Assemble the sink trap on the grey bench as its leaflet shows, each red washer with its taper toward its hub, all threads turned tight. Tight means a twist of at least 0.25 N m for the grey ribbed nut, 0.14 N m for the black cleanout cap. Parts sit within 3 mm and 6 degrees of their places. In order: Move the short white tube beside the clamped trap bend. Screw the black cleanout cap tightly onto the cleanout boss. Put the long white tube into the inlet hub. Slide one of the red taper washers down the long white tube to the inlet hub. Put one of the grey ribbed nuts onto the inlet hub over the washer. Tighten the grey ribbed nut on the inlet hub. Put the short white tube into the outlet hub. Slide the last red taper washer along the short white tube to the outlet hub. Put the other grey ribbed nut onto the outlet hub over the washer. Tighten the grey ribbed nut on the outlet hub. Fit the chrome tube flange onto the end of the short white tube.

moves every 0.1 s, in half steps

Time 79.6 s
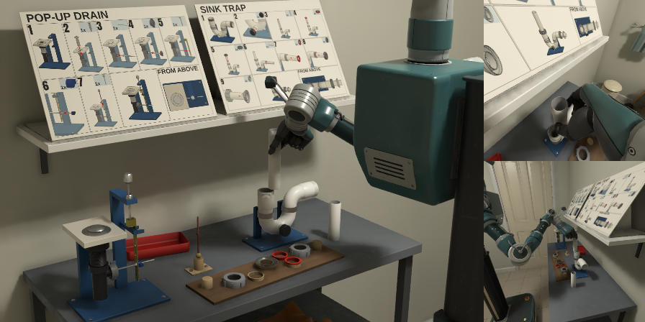C516 R524613679452582532556500583016t515524624i515567625m507544566r490542559l478540554e606614636

R472504512500500502500t501512497i501490497m500501497r500501498
R490510502i501489497r500501498l500501498
R502516498t501509498i501491498e510502500
R501518496t500507499i501492499
R499522496
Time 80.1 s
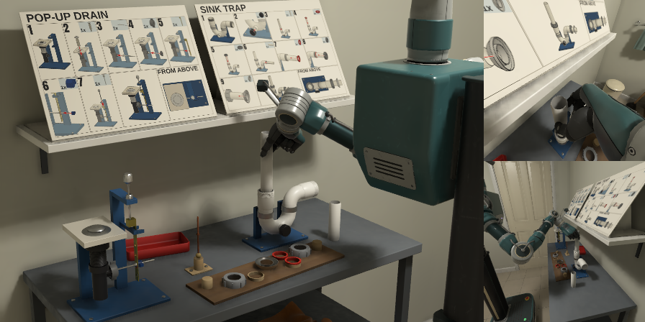C516 R521615681451581532556500583016t515525624i515567625m507545564r490543557l478542551e605614636

R499528496i501492498l500500501
R499532496m500500501
R500532498
R500528498
R499522496
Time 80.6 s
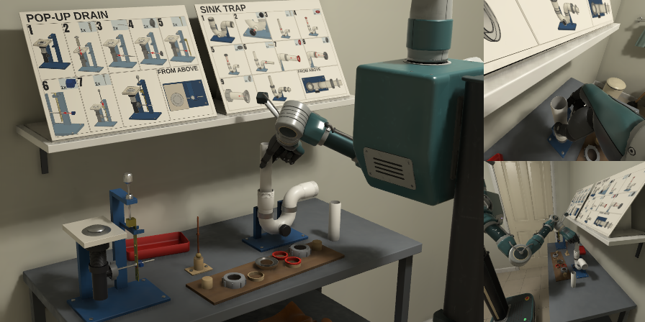C516 R521623681451581532556500583016t515524625i515566625m507545564r490543557l478542552e606616633

R501518496
R501514496
Rt500509498
Rt500511497i502491498m500500499l500500499
R498506498t500512497i502489497
Rt500513497i502488497
